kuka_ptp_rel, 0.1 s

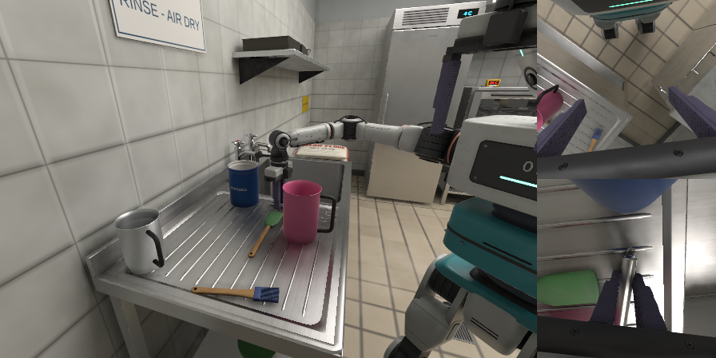R joints 107 90 -110 87 -90 86 56, 370 -587 15, 0 0 -100, -86 -51 0, 20. L joints 154 2 -105 73 -26 100 -111, 303 -39 383, 0 0 -100, 0 100 0, 128. Torso joints 365. Camera 777 150 459, -41 -83 -37, -90 44 -1

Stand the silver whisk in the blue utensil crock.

R: PTP_REL {A1 1.03, A2 0.02, A3 1.69, A4 -0.08, A5 -0.18, A6 2.70, A7 -0.09}
R: GRIP(0.0)
L: PTP_REL {A1 0.03, A2 0.09, A3 0.01, A4 0.12, A5 0.00, A6 -0.04, A7 0.02}
